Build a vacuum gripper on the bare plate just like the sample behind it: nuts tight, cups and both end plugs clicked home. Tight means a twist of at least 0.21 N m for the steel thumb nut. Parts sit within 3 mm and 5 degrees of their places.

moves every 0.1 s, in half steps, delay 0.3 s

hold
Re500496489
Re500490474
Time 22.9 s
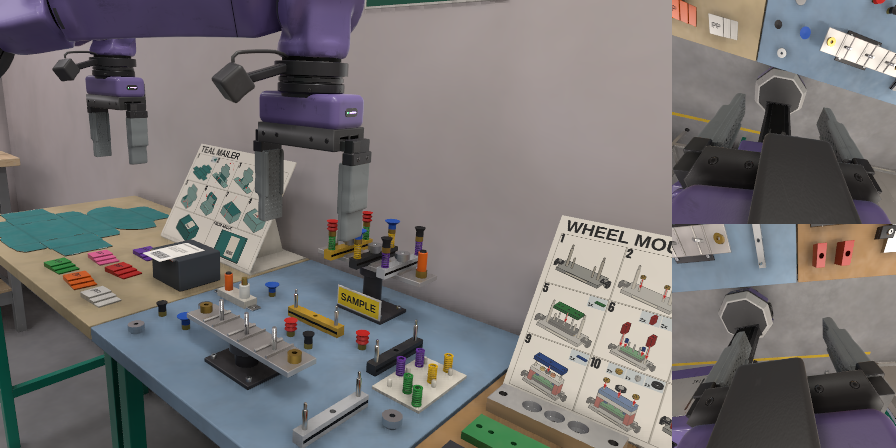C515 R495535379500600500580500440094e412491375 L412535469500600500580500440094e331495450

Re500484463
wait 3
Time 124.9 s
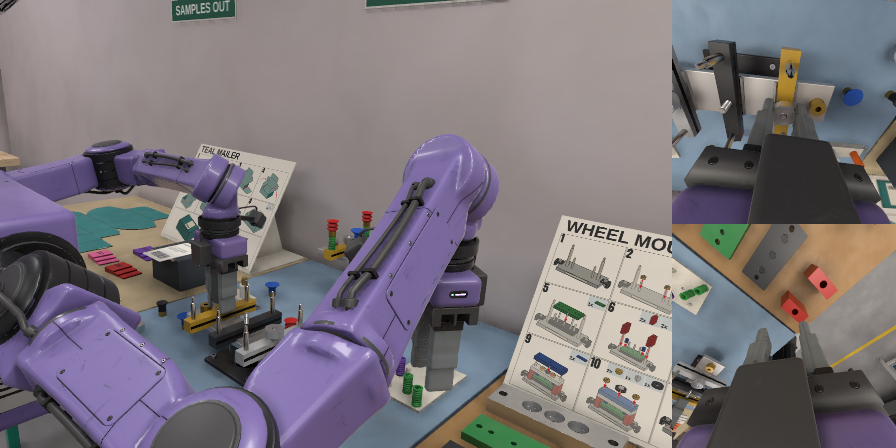C515 R530577378500600500517500402038e485561319 L455596459500600500449500586027e391549512

L499500498498634501500
L499500498498634501500e508558488
L499500498500634500500
L500500500500634500500e510560481
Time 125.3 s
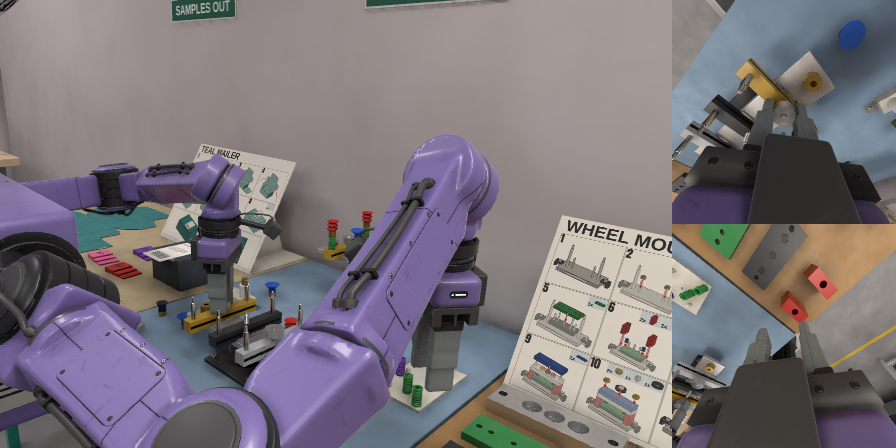C515 R530577378500600500517500402038e485561319 L455596459500600500529500596027e392560511

L500500500498626501500
L500500500498588501500
hold
L500500500500514500500
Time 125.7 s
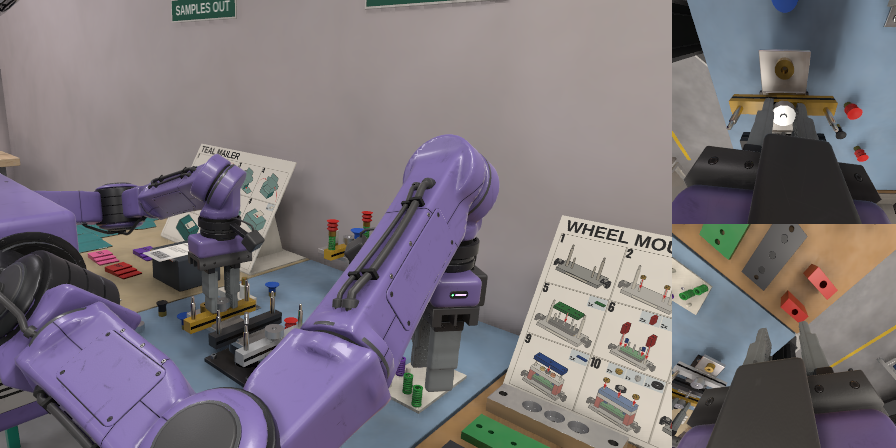C515 R530577378500600500517500402038e485561319 L455596459500600500590500543027e394570509

hold
hold
L500500500500504500511
hold
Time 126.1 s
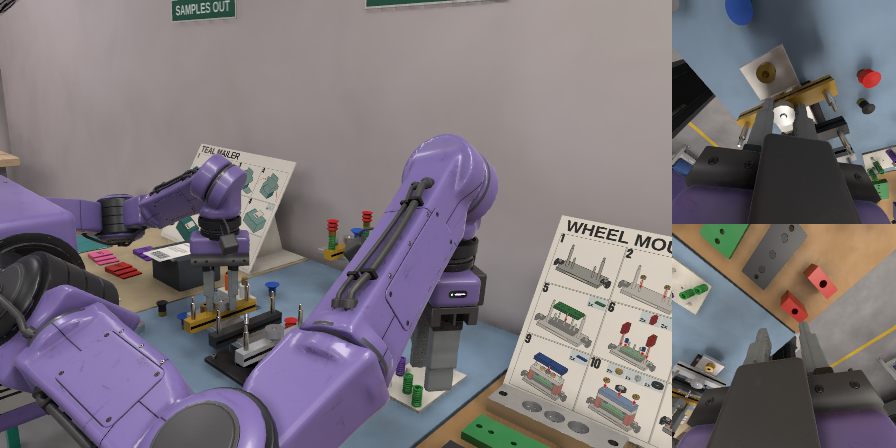C515 R530577378500600500517500402038e485561319 L455596459500600500599500517027e394572508

hold
hold
L497490499500498500500
L497476499500492500500
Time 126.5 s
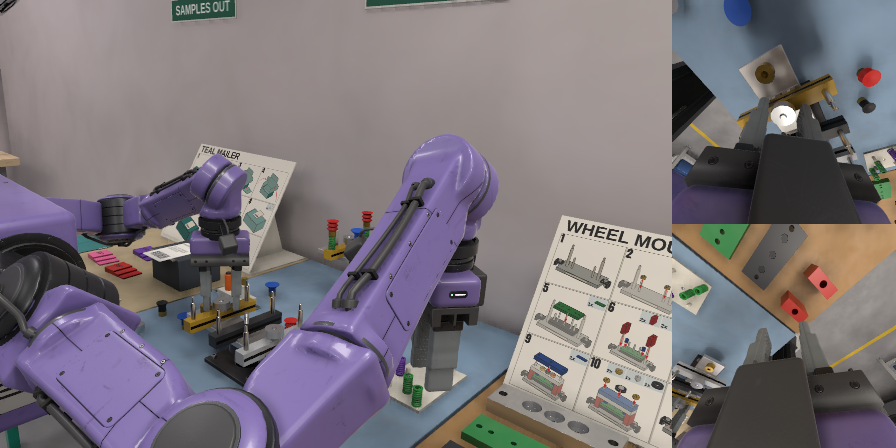C515 R530577378500600500517500402038e485561319 L455596459500600500599500516038e394572508

L490464502500474500500
L480462508500452500500
L464470512500430500500e470448533
L451480517500416500500e459454538
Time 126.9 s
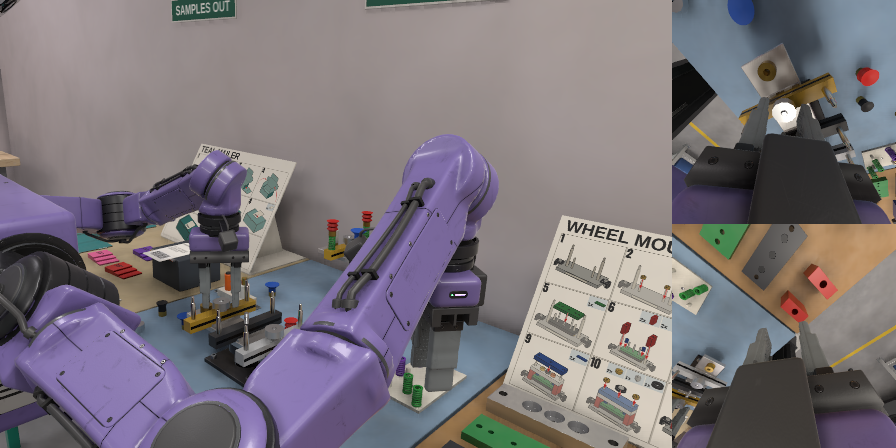C515 R530577378500600500517500402038e485561319 L455593459500600500598500521038e394568509

L444490520498408501500
L442500521498404501500
L442506521500404500500
L442512521501404502500e442462532
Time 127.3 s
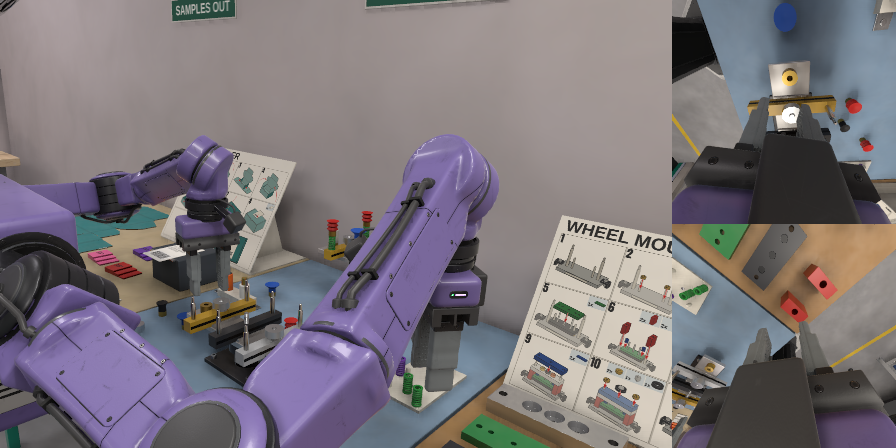C515 R530577378500600500517500402038e485560319 L447589461500600500577500564038e388559515

L442514521501404502500e437468532
L442518521499404503500e438474527
L444520520498404501500e438474523
L444522520500404500500e435476522
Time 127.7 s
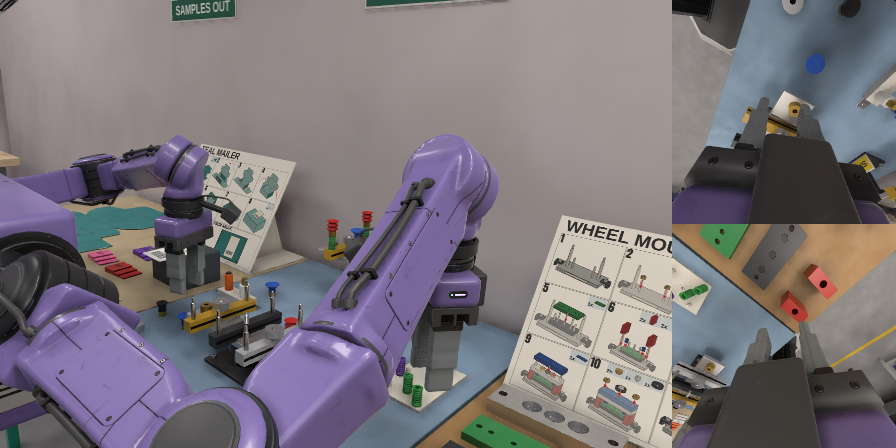C515 R530577378500600500517500402038e485561319 L437591465500600500527500596038e377553521

L445526520501404502500e438478518
L447528519501404502500e438480516
L449530518501404502500e442486512
L449534518501404502500
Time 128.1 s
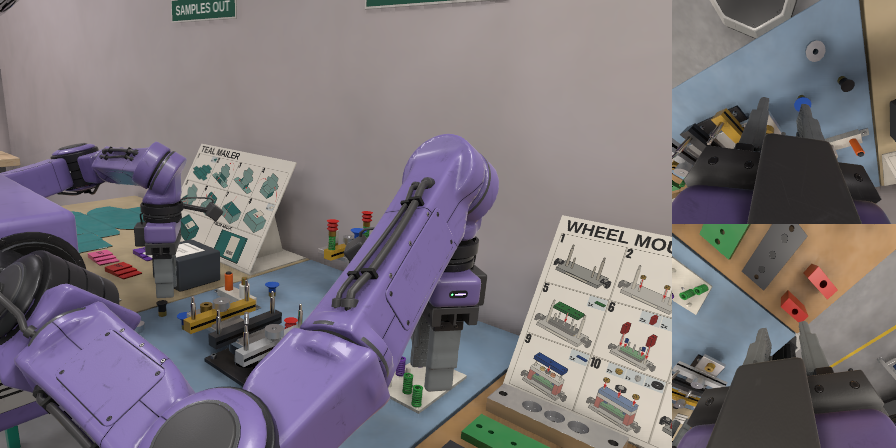C515 R530577378500600500517500402038e485560319 L426595469501600500467500595038e365548525

L453536517500406500500
L457540515500406500500
L464540512500406500500e460496503
L473538509499408503500e473500502
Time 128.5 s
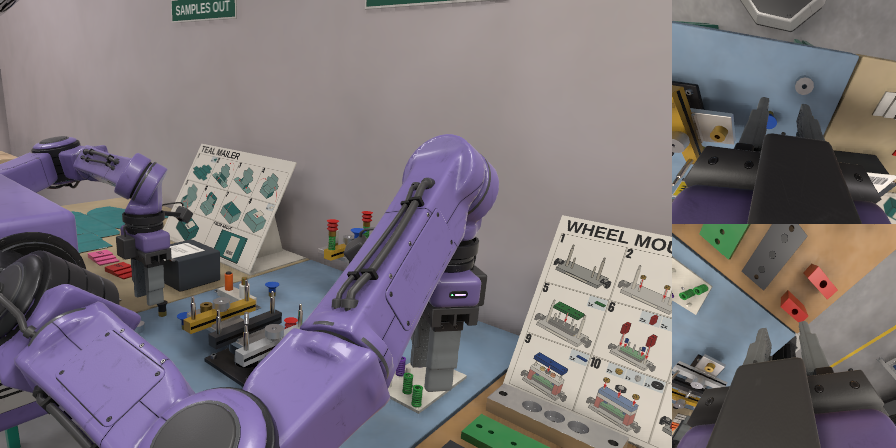C515 R530577378500600500517500402038e485561319 L418601472500600500420500559038e354546527

L483534505499422503500e484502502
L490530502500446500500
L496522501500472500500
L498512501500488500500
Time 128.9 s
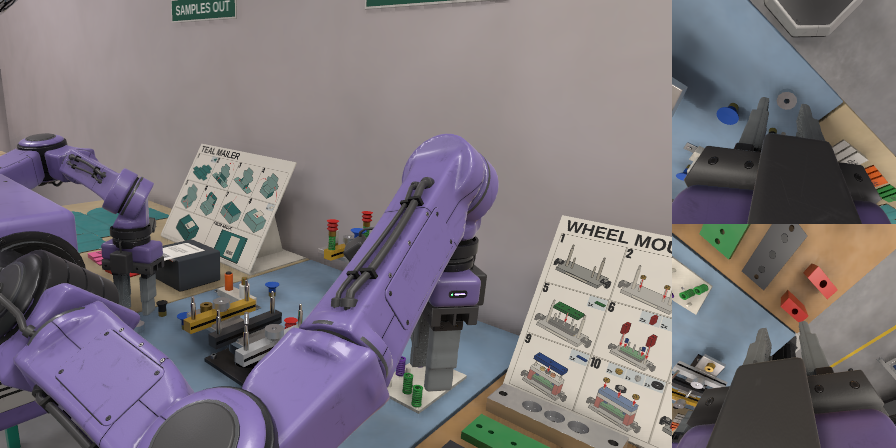C515 R530577378500600500517500402038e485561319 L412608474500600499400500507038e348545528

hold
hold
hold
L500512500500502500503
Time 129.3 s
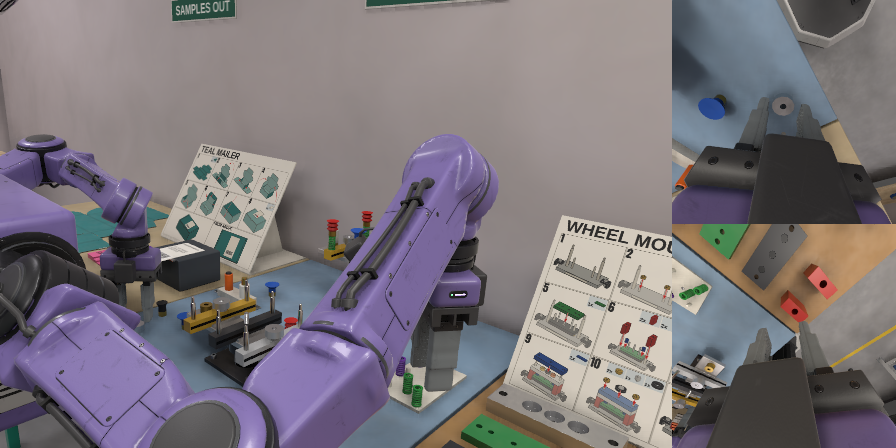C515 R530577378500600500517500402038e485560319 L412611474500600500400500494038e348546528

L500526500
L500532500
L501526502
L500516500
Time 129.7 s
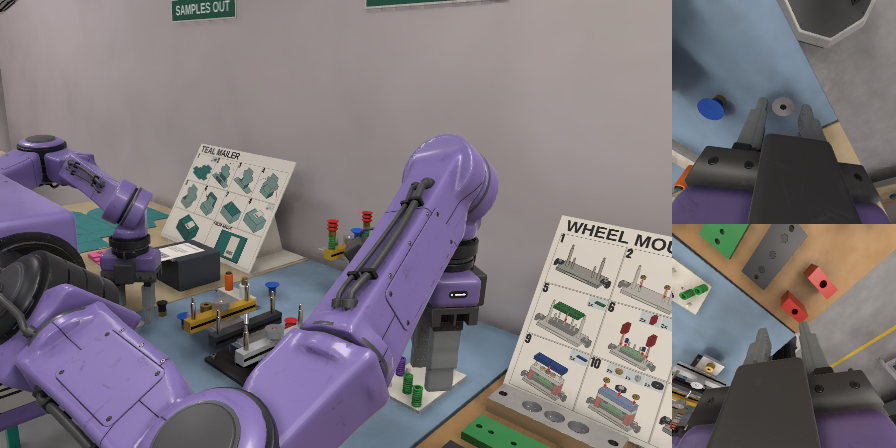C515 R530577378500600500517500402038e485560319 L412612474500600500400500495041e348546528

hold
hold
hold
L500498500500500500460
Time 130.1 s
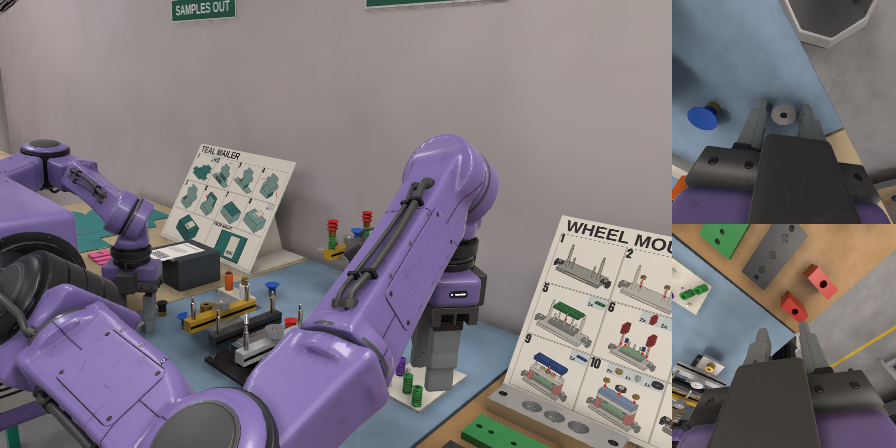C515 R530577378500600500517500402038e485560319 L412616474500600500400500495041e349549528

hold
hold
hold
L500498500
L500482500500492500500
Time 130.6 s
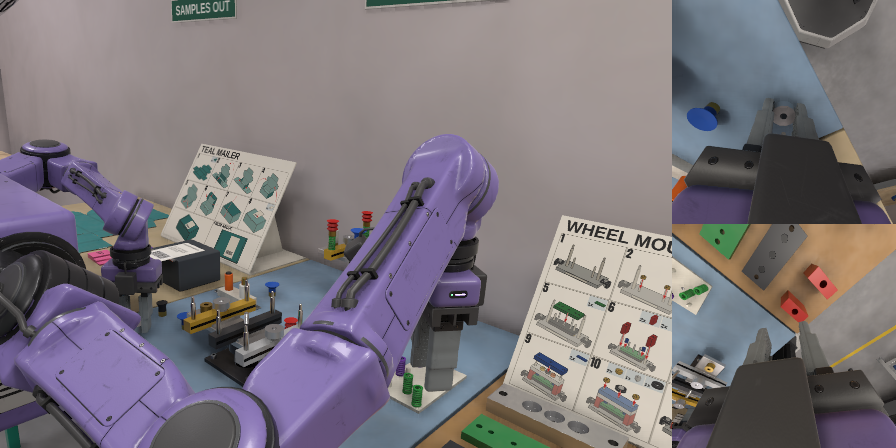C515 R530577378500600500517500402038e485560319 L412616474500600500400500495027e349549528

L504464499500478500500e499480498
L515442494500446500500e513456490
L527432487500414500500e526438485
L543428478500390500500e540420477
L554430474500378500500e548414470
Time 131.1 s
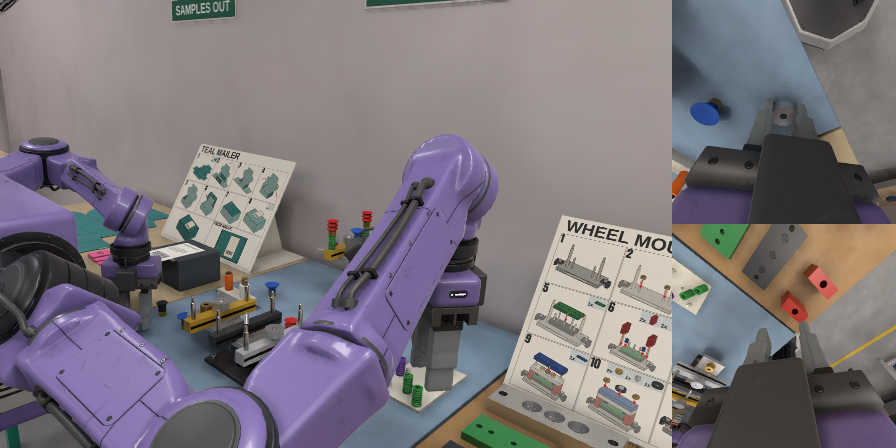C515 R530577378500600500517500402038e485560319 L412612474500600500401500486027e349545528

L561434469500376500500e556410458
L565440468500374500500e556412452
L568446466499374498500e555416444
L572450465499374498500e552420436
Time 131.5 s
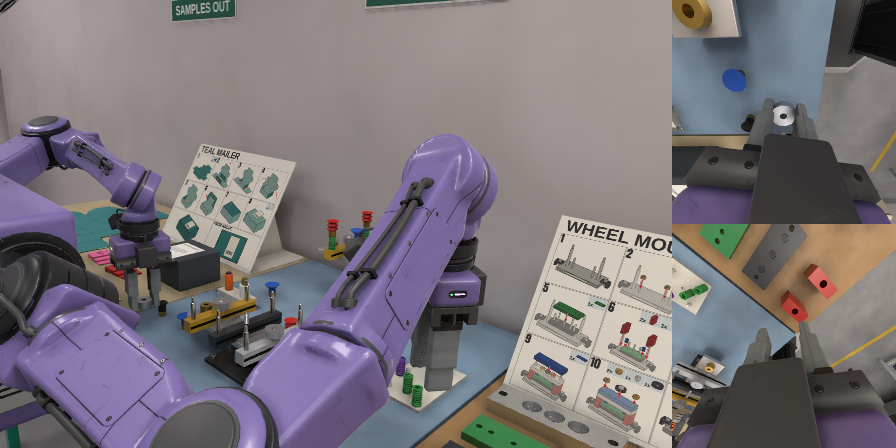C515 R530577378500600500517500402038e485560319 L420600470500600500431500427027e358530522

L574454464499374498500e551424428
L578458463499374498500e552428419
L579462462499374498500e551436413
L579466462499376498500e551444406
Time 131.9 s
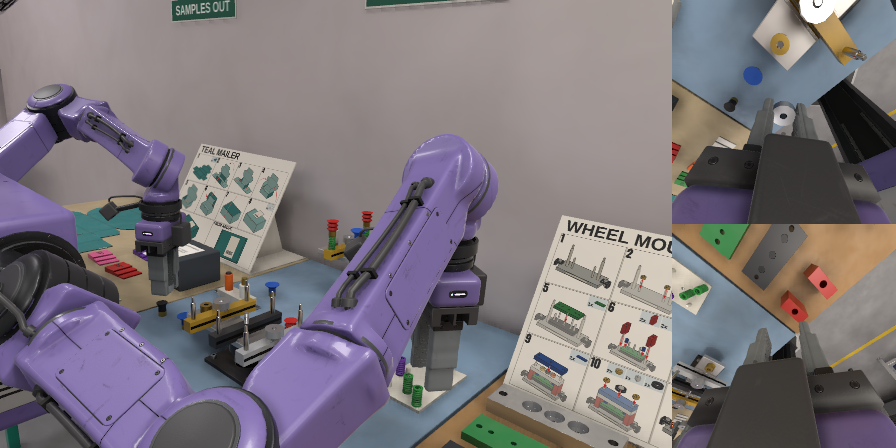C515 R530577378500600500517500402038e485560319 L432590464500600500503500400027e368515511

L581472461499376498500e551454402
L583478460499374498500e552464399
L583490460499374498500e556476398
L581502461499374498500e556488398
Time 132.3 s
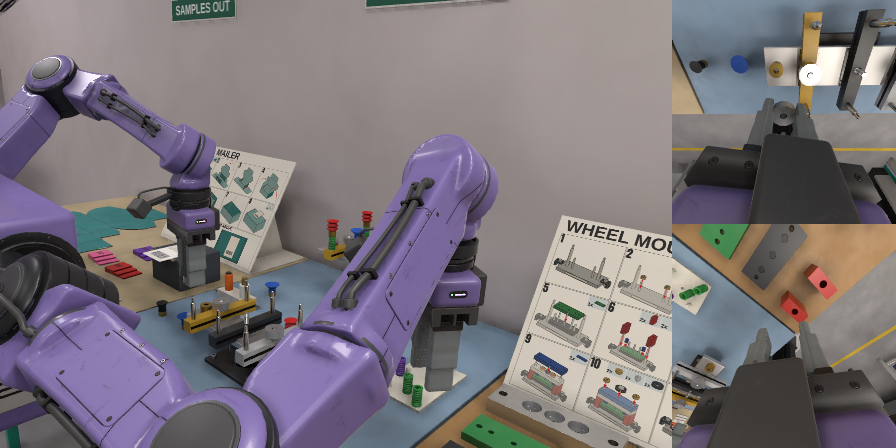C515 R530577378500600500517500402038e485561319 L447583457500600500572500431027e378504494

L572522465501378497500e553500406
L558536473501386497500e545508419
L535542484499412498500e533514454
L517538495499444498500e523514487
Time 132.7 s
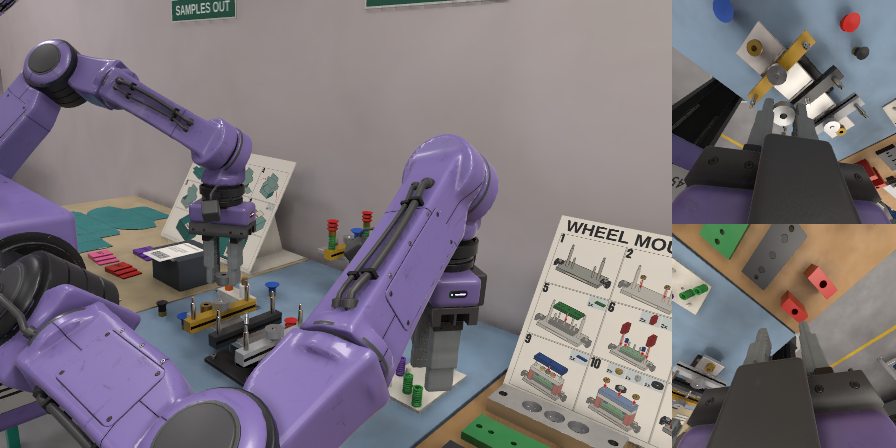C515 R530577378500600500517500402038e485560319 L462582450500600500600500503027e388501476

L504526500499474498500e511512506
L499514503500490500500
hold
hold
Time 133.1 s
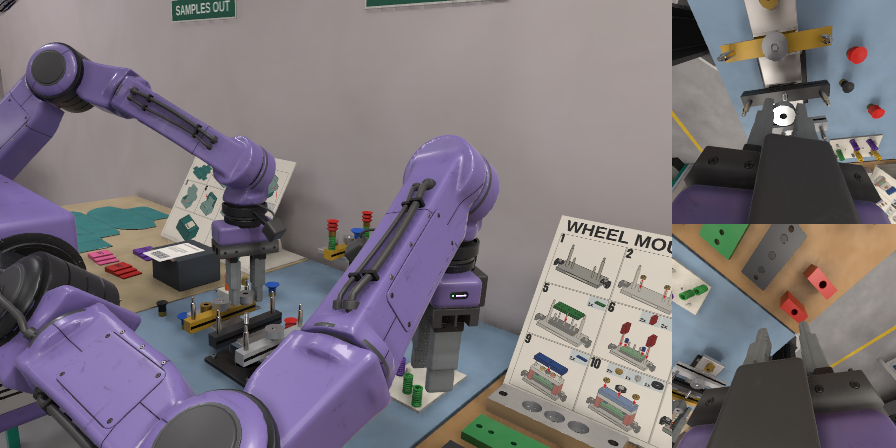C515 R530577378500600500517500402038e485560319 L468589447500600500586500551027e393504471

hold
L499504498
L499508498
L499512498
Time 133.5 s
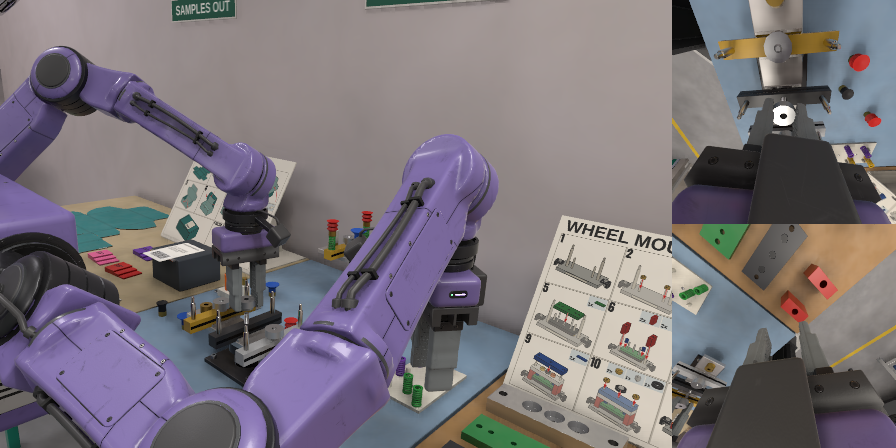C515 R530577378500600500517500402038e485561319 L468590447500600500585500553027e393504471

L499512498
L500514500
L500514500e504508511
hold
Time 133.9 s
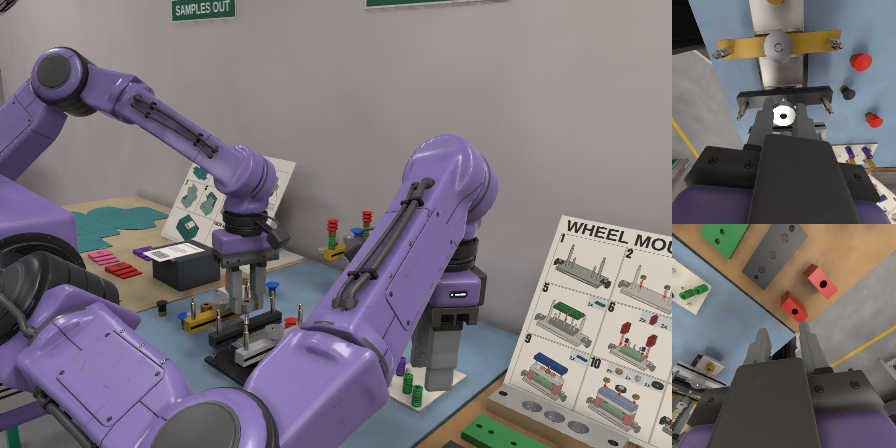C515 R530577378500600500517500402038e485561319 L468591447500600500585500553027e394505471

L500504500
hold
hold
L498504501
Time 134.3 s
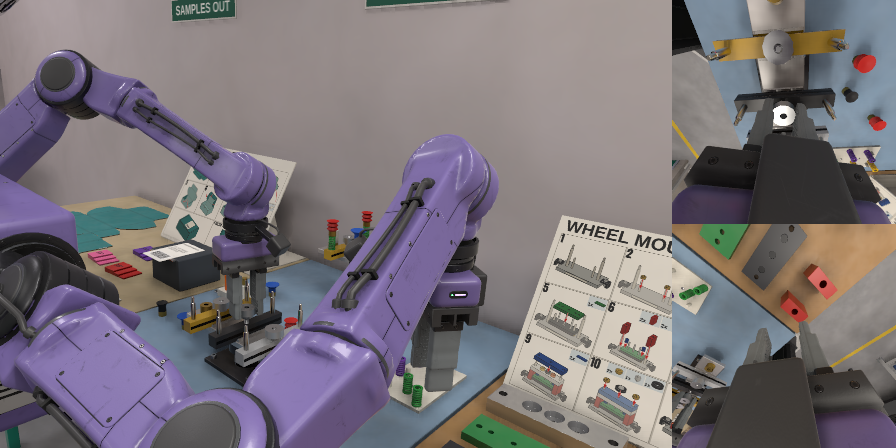C515 R530577378500600500517500402038e485561319 L468593447500600500585500553027e395506472

L498508501
L498510501
L500510500500508500500
L500506500500546500500
L499504498500590500500e509524544
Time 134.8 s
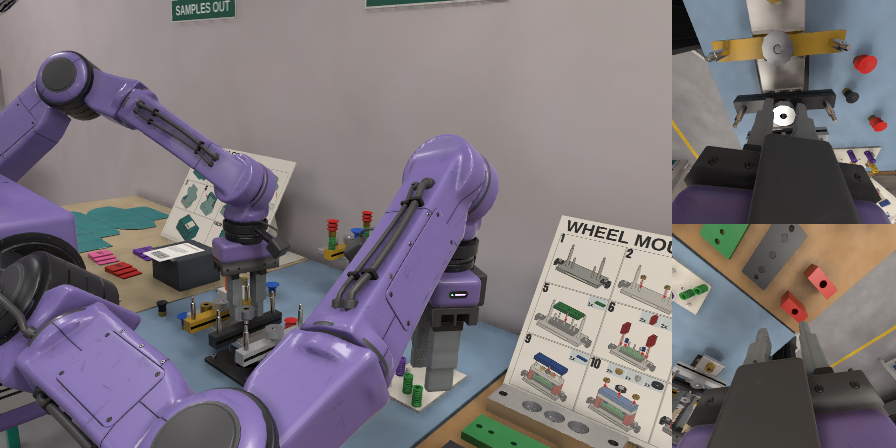C515 R530577378500600500517500402038e485561319 L468594447500600500585500553027e395506472

L499504498500622500500
L499504498500634500500e511540560
L499504498500636500500
L499504498500636500500e511550556
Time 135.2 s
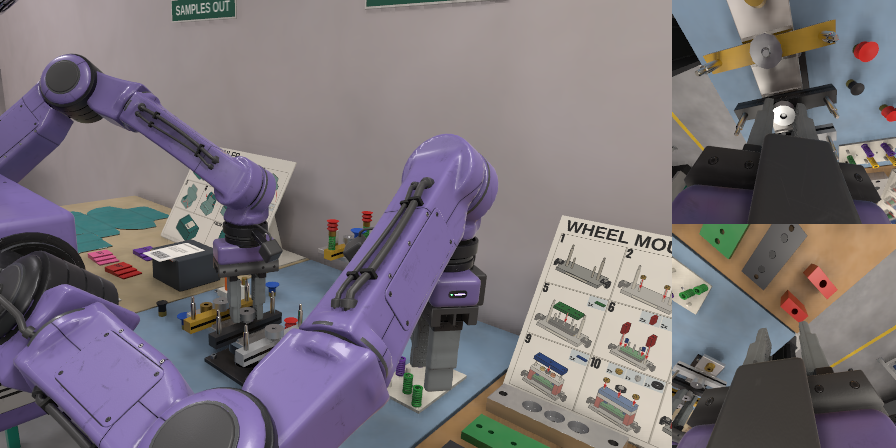C515 R530577378500600500517500402038e485560319 L468595447500600501598500522027e396509478

L499504498500636500500
L499504498500636500500e512556547
L499504498501636502500
L499504498501636502500e513560538
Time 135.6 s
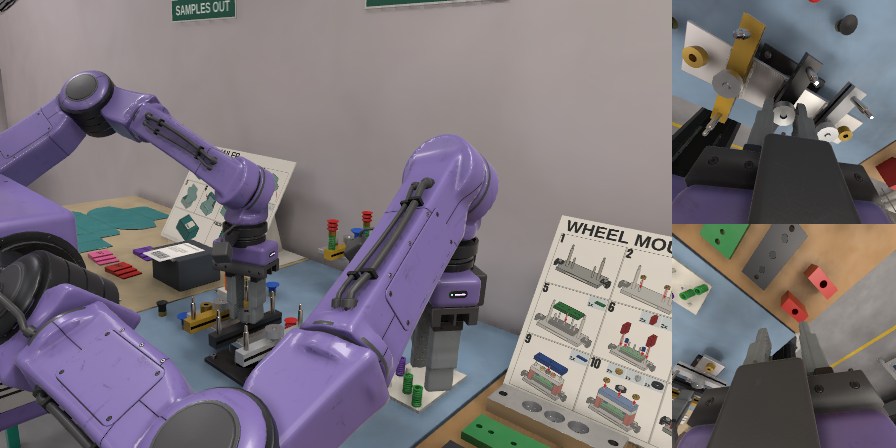C515 R530577378500600500517500402038e485561319 L468595447501600501582500442027e398517487

L499504498501636502500
L499504498501636502500e512560530
L499504498501636502500
L499504498501636502500e511562522
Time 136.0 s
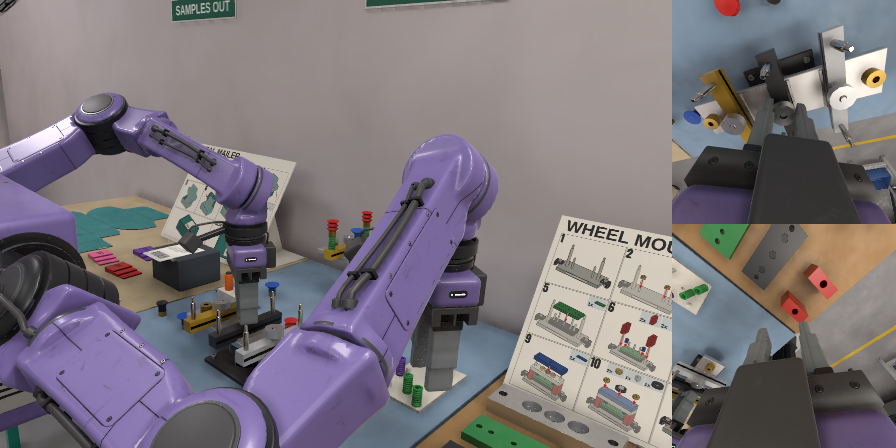C515 R530577378500600500517500402038e485560319 L468595447501600500512500401027e400527494

L499504498500636500500
L499504498500636500500e510564515
L499504498500636500500
L499504498502636499500e511566506
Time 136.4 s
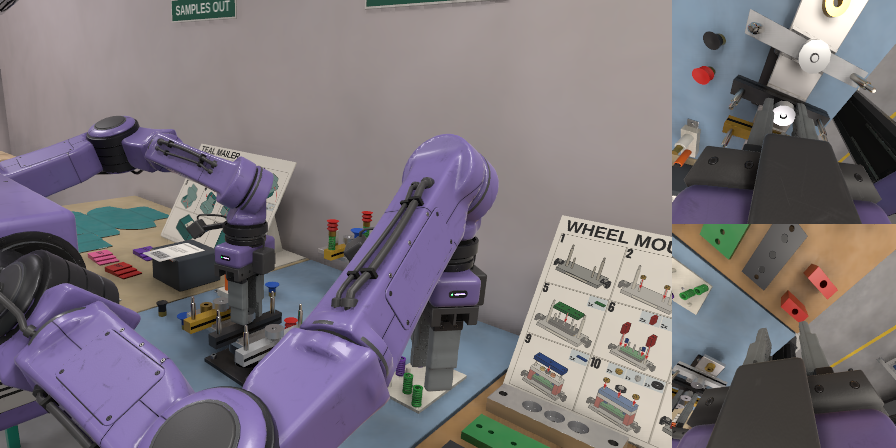C515 R530577378500600500517500402038e485560319 L468595447500600500434500425027e401537498

L499504498502636499500
L500504500502636499500e509562501
L500504500500636500500
L500504500500636500500e507562495
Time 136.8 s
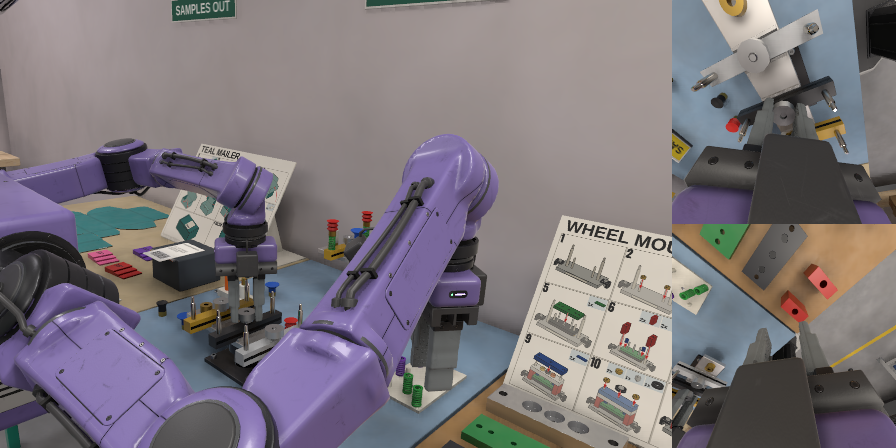C515 R530577378500600500517500402038e485561319 L468595447500600500400500499027e403547500

L500504500500636500500
L500504500500636500500e506564489
L500504500500634500500
L500504500502634499500
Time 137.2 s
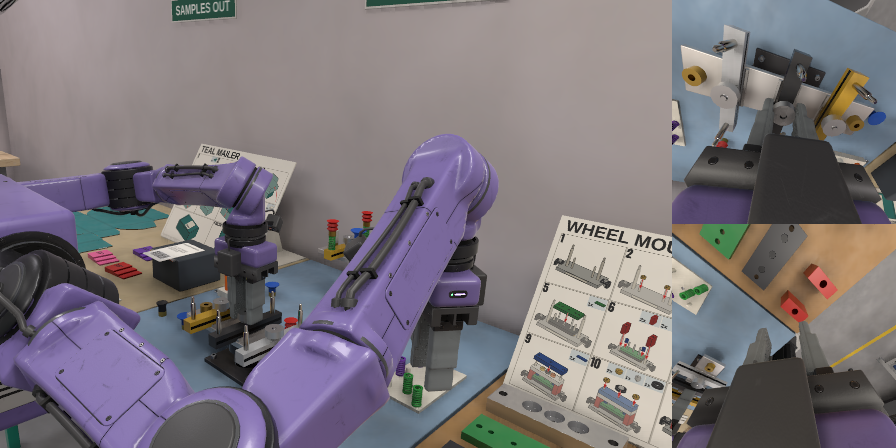C515 R530577378500600500517500402038e485561319 L468595447500600500432500574027e404557499

L500504500502636499500e504528490
L500504500500636500500e499512498
L500504500500636500500e498506501
L500504500502628499500e501508497
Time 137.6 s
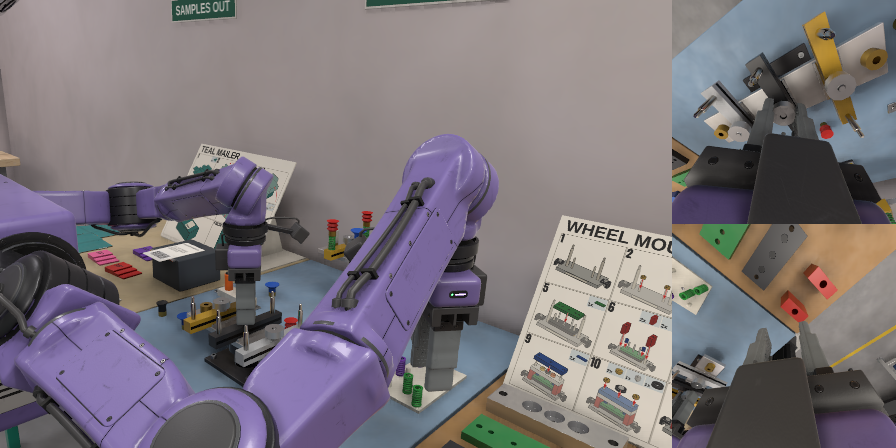C515 R530577378500600500517500402038e485561319 L468595447500600500509500600027e405565497

L500504500502590499500
L500504500500546500500
hold
hold
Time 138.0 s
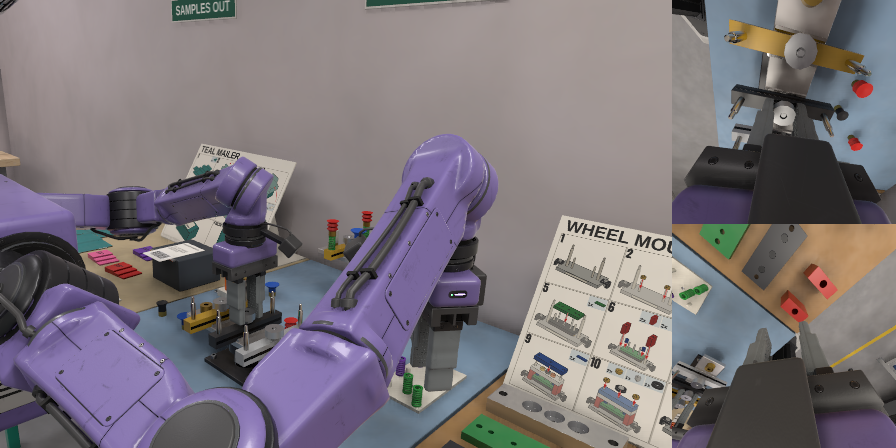C515 R530577378500600500517500402038e485561319 L468595447500600500578500563027e405566497

hold
L500504500500500500511
hold
hold
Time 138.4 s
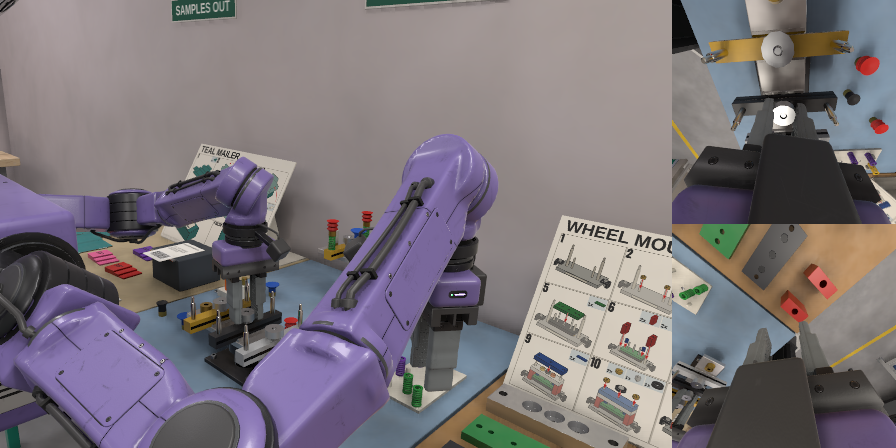C515 R530577378500600500517500402038e485561319 L468595447500600500585500553027e405566497

hold
L500498500502492499500
L500498500500454500500
L500498500500410500500
L500500500500378500500e493446516
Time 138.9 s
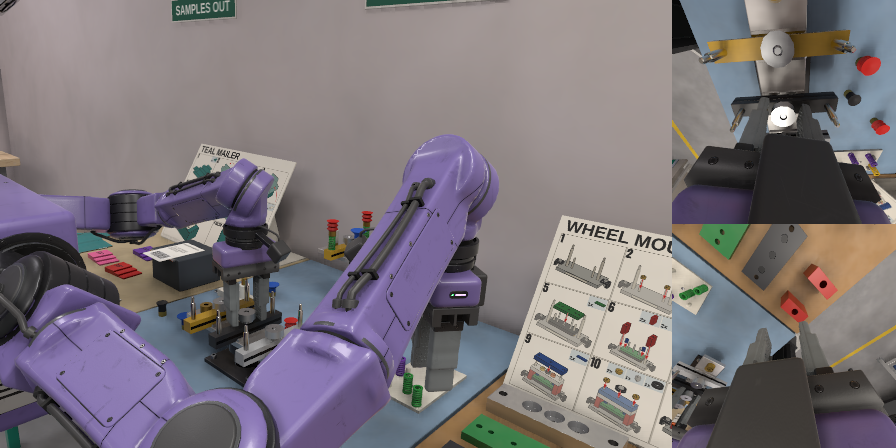C515 R530577378500600500517500402038e485561319 L468596447500600500585500553038e405566497

L498498501499368498500
L498498501499366498500e495450509
L500498500499366498500
L500498500498366501500e494450502
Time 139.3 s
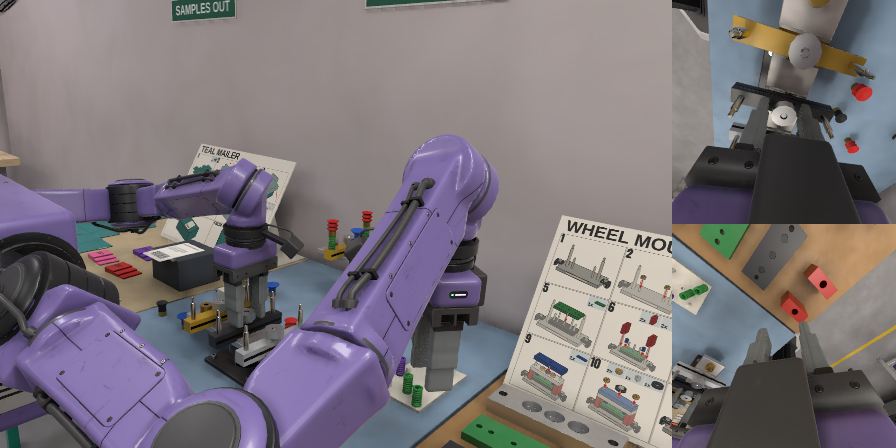C515 R530577378500600500517500402038e485561319 L468596447500600501544499590038e404558499

L500498500498366501500
L500498500498366501500e492444497
L500500500500366500500
L500500500500366500500e492444490
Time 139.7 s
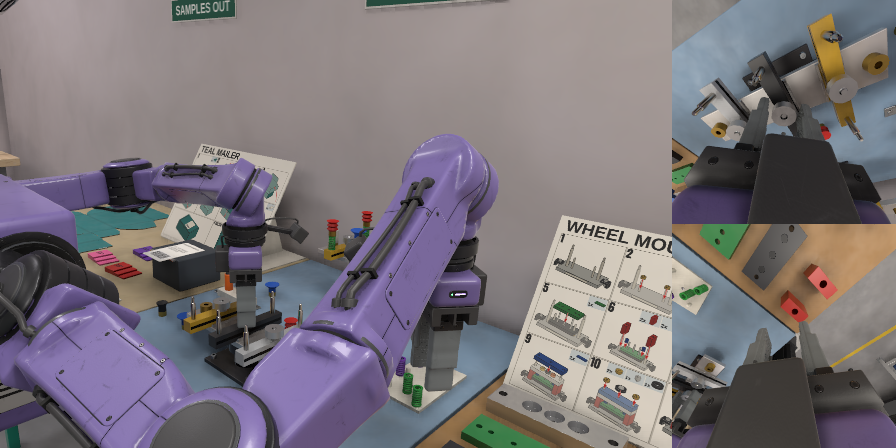C515 R530577378500600500517500402038e485560319 L468596447500600500463500593038e403548500

L500498500500366500500
L498498501500366500500e490448487
L498498501499366498500
L498500501499366498500e490448480
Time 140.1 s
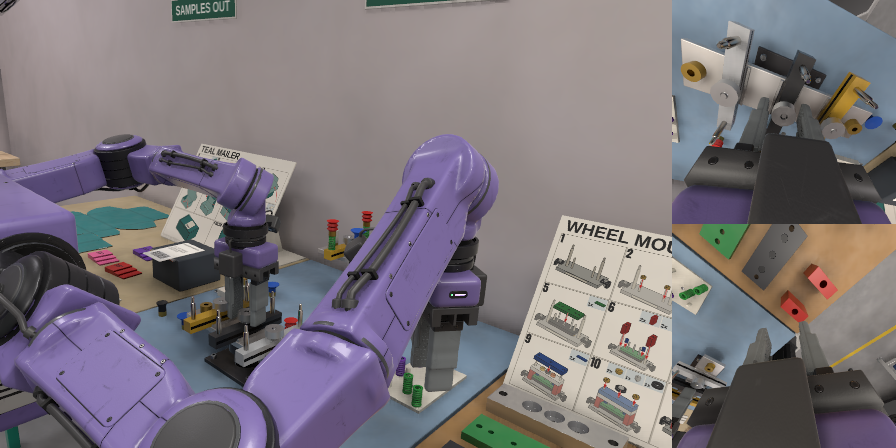C515 R530577378500600500517500402038e485560319 L468596447500600500406500534038e401537498

L500500500500366500500
L500500500498368501500e493448471
L500498500498368501500
L500498500500366500500e490452465
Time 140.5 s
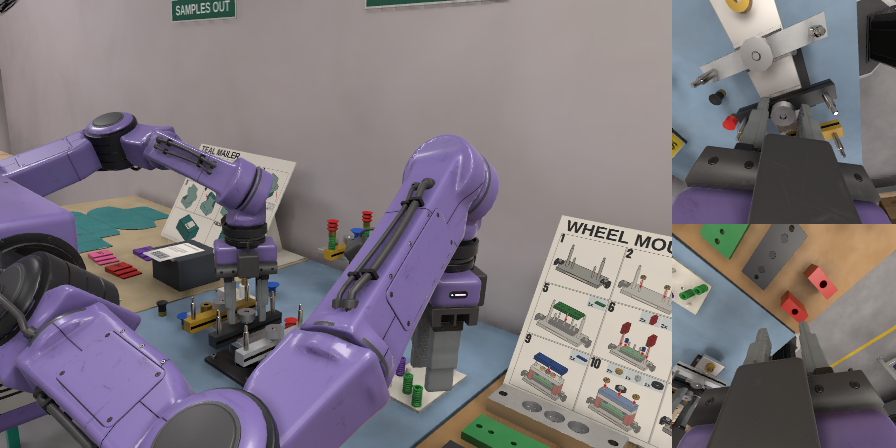C515 R530577378500600500517500402038e485561319 L468595447501600500412501453038e400527494

L498500501500366500500
L500500500500366500500
L500500500499366498500e489454455
L500498500499366498500
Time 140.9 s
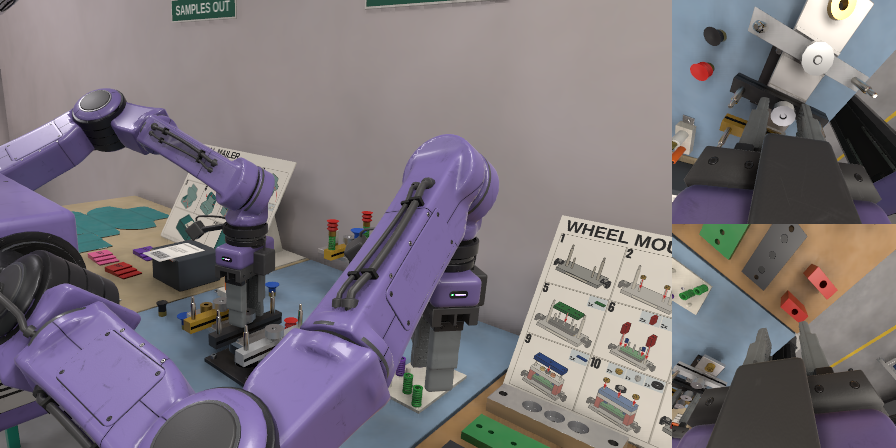C515 R530577378500600500517500402038e485561319 L468595447500600500475500403038e398518487

L498500501499366498500
L499500503500366500500e490466444
L500500500500366500500e493476455
L500498500498368501500e497488475
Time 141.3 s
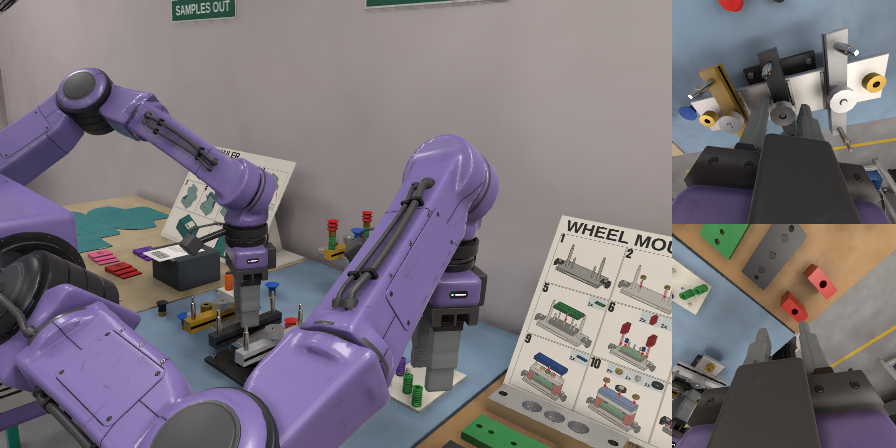C515 R530577378500600500517500402038e485560319 L468595447501600500556500417038e396509478

L500498500497368499500e497494493
L501500502499366498500e498500501
L500500500500374500500e500500500
L500500500500412500500
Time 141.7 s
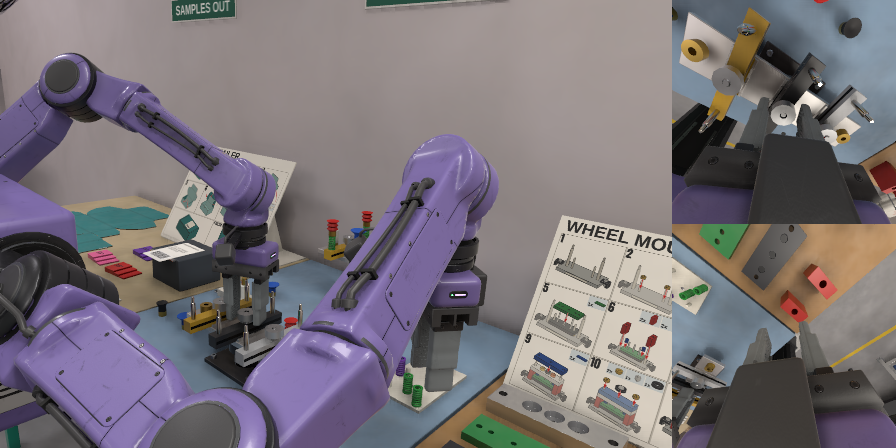C515 R530577378500600500517500402038e485560319 L468595447500600500599500485038e395506472

L500500500500456500500
hold
hold
hold
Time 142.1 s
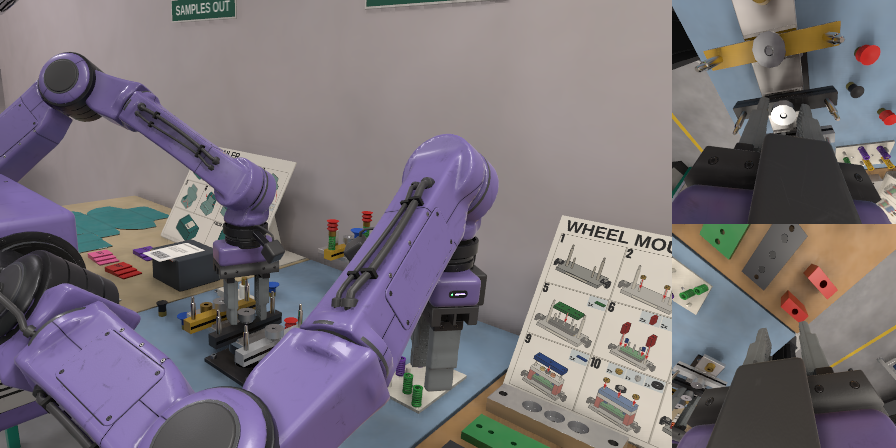C515 R530577378500600500517500402038e485560319 L468595447500600500586500551038e395506471

L498500501500502500462
hold
hold
hold
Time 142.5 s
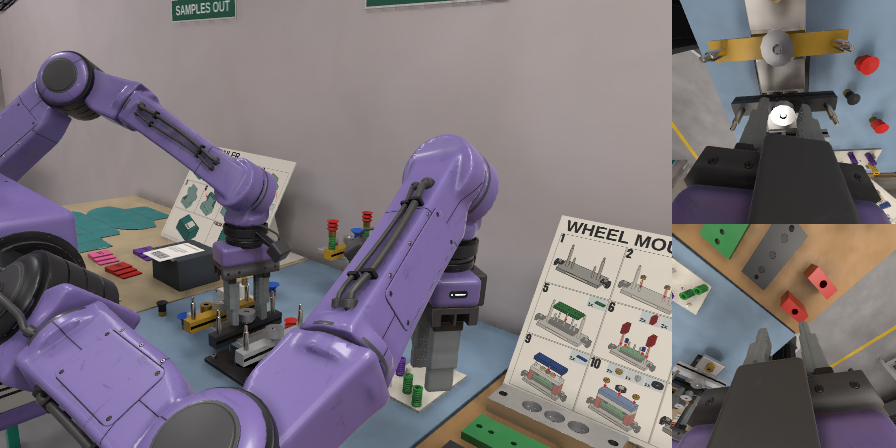C515 R530577378500600500517500402038e485560319 L468595447500600500585500553035e395506471

L500500500500524500500e502508516
L500500500500570500500
L500500500500610500500e508530553
L500500500500628500500
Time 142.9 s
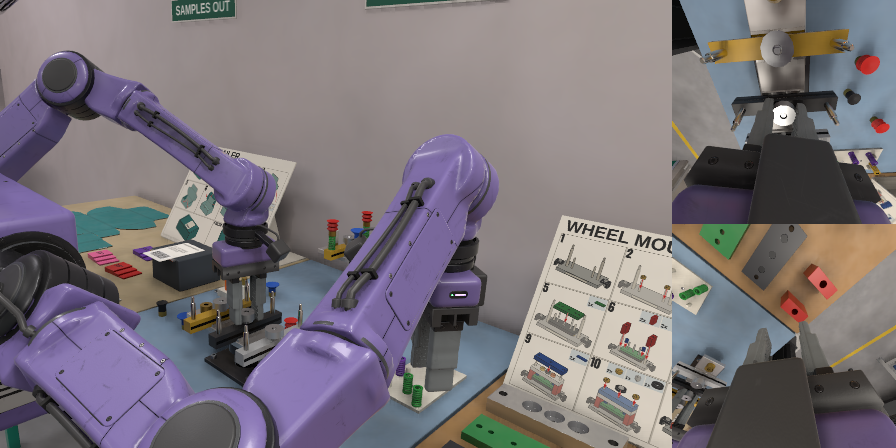C515 R530577378500600500517500402038e485560319 L468595447500600500587500550027e395506472

L500500500500632500500e510542558
L500500500500634500500
L500500500500634500500e510548552
L500500500500634500500e510552548
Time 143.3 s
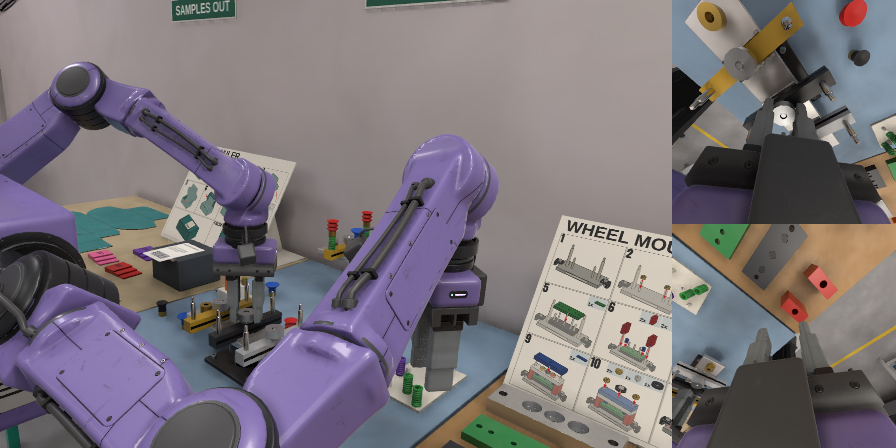C515 R530577378500600500517500402038e485560319 L468595447500600500598500480027e397512481

L500500500500634500500
L500500500500634500500e511554539
L500500500502634499500e511556534
L500500500502634499500
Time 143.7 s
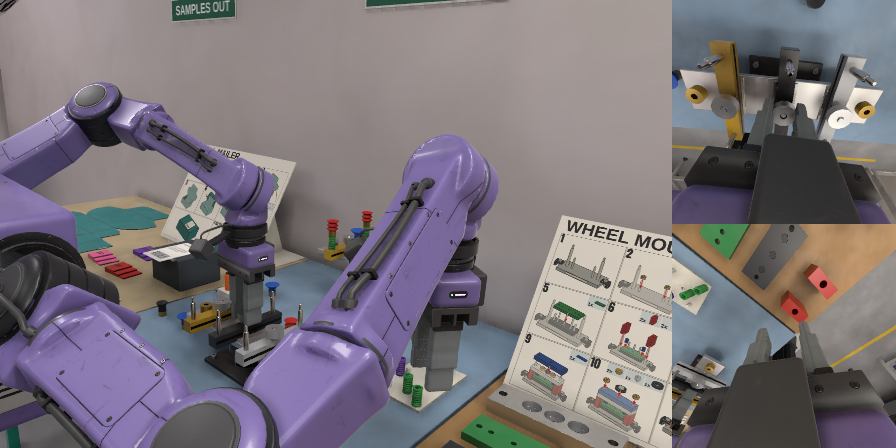C515 R530577378500600500517500402038e485561319 L468596447500600500550500414027e398521490

L500500500502634499500e512558525
L500500500502634499500
L500500500502634499500e513558516
L499500498500634500500
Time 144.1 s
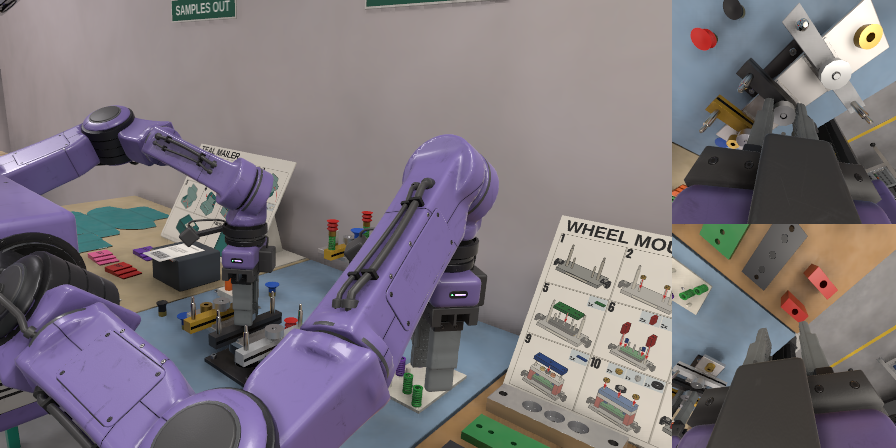C515 R530577378500600500517500402038e485561319 L468596447500600500469500405027e400531496

L499500498502634499500e511560511
L499500498502634499500
L499500498502634499500e510562504
L499500498500634500500
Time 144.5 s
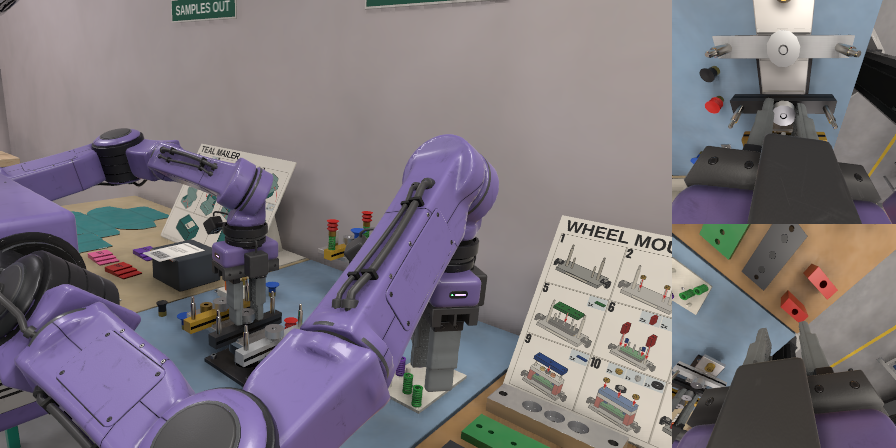C515 R530577378500600500517500402038e485561319 L468596447500600500409500459027e402541499

L499500498500634500500e508558499
L499500498500634500500e506556498
L499500498500634500500e508558493
L499500498500634500500
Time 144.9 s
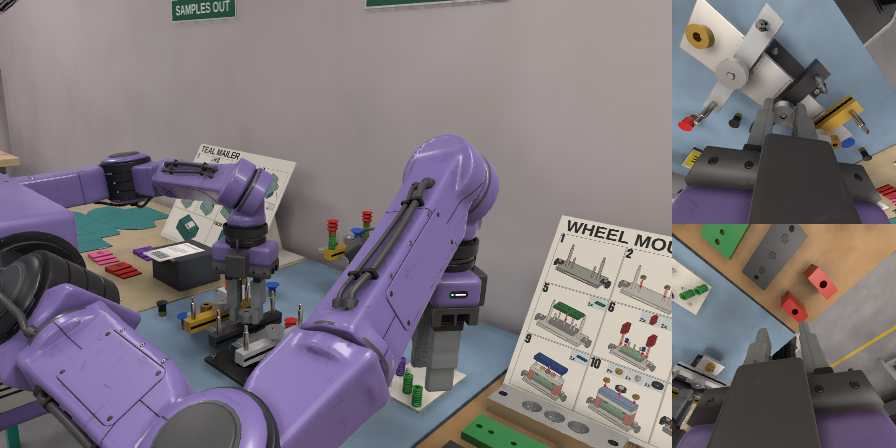C515 R530577378500600500517500402038e485560319 L468596447500600500405500530027e403549500

L499500498500634500500e507554486
L499500498502634499500
L500500500502634499500
L500500500500634500500e503518492
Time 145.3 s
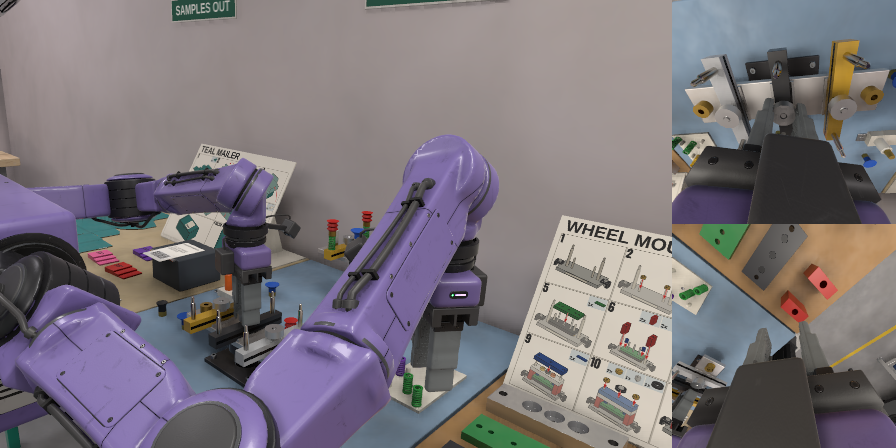C515 R530577378500600500517500402038e485561319 L468596447500600500468500595027e404561498

L500500500500634500500e498504501
L500500500500634500500e500498500
L500500500500610500500
L500500500502566499500
